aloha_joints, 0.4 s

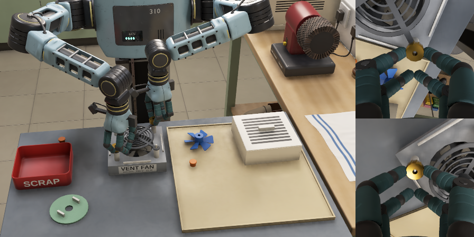R joints 107 27 -111 87 -74 78 87, 511 -103 95, 0 0 -100, -86 51 0, 19, tips 18 -17 130, 19 18 131, -19 7 127, -19 -9 127. L joints 110 21 -109 111 -75 73 -79, 382 18 94, 0 0 -100, -96 -29 0, 20, tips 19 18 131, 19 -18 130, -19 -8 127, -19 6 127. Torso joints 682. Base. Camera 1542 -82 977, -79 11 -61, 13 99 0
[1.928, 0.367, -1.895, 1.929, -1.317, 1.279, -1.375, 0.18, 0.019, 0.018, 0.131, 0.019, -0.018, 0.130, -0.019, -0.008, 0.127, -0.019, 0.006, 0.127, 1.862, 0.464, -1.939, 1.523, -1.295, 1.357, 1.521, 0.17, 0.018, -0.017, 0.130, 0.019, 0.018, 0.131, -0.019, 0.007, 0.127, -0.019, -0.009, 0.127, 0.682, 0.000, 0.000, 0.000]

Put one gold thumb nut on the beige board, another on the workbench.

[2.003, 0.308, -1.955, 1.942, -1.257, 1.207, -0.496, 0.04, 0.019, 0.004, 0.126, 0.019, 0.001, 0.123, -0.019, 0.000, 0.124, -0.019, -0.002, 0.123, 1.831, 0.504, -1.884, 1.600, -1.346, 1.384, 0.733, 0.04, 0.018, -0.005, 0.126, 0.019, -0.001, 0.124, -0.019, 0.001, 0.124, -0.019, -0.003, 0.125, 0.683, 0.000, 0.000, 0.000]
